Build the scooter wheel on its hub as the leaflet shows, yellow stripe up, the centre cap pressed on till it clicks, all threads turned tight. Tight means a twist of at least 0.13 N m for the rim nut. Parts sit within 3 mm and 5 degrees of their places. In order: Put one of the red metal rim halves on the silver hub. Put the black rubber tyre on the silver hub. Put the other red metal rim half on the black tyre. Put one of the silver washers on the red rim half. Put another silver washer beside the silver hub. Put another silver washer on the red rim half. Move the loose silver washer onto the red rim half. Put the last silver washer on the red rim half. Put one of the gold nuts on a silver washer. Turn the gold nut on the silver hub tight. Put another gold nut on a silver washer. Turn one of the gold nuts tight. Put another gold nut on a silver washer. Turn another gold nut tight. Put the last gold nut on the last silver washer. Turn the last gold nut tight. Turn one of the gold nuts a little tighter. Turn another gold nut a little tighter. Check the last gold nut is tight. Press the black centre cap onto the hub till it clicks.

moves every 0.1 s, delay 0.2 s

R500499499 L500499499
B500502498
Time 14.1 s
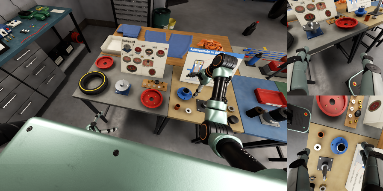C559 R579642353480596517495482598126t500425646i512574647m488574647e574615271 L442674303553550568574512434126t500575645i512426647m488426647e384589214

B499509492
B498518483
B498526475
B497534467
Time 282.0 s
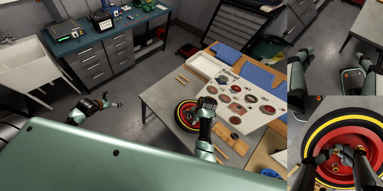C559 R580680310500600500502500600005t500488645i512509646m488511648e562632233 L448664335524579556592500461107t500563645i512439647m488438647e394612234

R501499499499510500500
R500499499500509500500
R500499499500506500500
hold
hold
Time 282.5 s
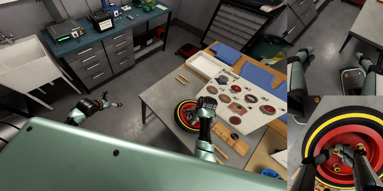C559 R580680310500600500510500599005t500488645i512509646m488512648e562632232 L448664335524579556592500461107t500563645i512439647m488438647e394612234

hold
R501499499499495500500t500517492i500490496m500482492
R501498499499490500500t500501500i500499500m500499500
R501497499500490500500t500498500i500501500m500502500
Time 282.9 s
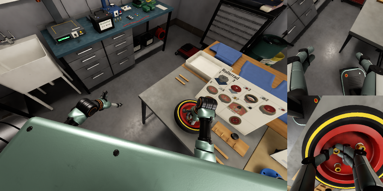C559 R580680310500600500511500599005t500488645i512509646m488512648e562632233 L448664335524579556592500461107t500563645i512439647m488438647e394612234

R501495499500494500500t500497500i500502500m500503500
R502490500500504500500t500497499i500503499m500504499
R504485502500509500500t500495500i500505499m500507499
R514479509500490500500i500505499m500505499
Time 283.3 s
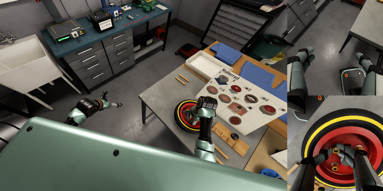C559 R580678310500600500502500600012t500485645i512513647m488514648e563631233 L448664335524579556592500461107t500563645i512439647m488438647e394612234

R524476518500468500500t500498500i500504500m500502499
R530486524500460500500i500502501
R531499524500462501500
R527508520500467500500
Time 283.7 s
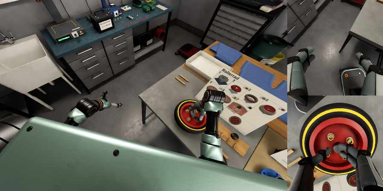C559 R587670316501600500475500597019t500481645i512517646m488518647e569630239 L448664335524579556592500461107t500563645i512439647m488438647e394612234

R519513513500476500500
R510515506500487500500t500500501
R503514501501496500500
R500512499
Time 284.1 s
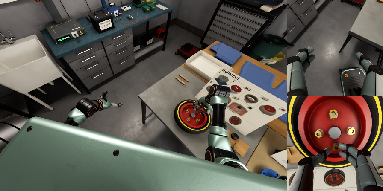C559 R597675324500600499436500577019t500482645i512517647m488518647e578627247 L448664335524579556592500461107t500563645i512439647m488438647e394612233

R500507499
R500504499
hold
R500500499
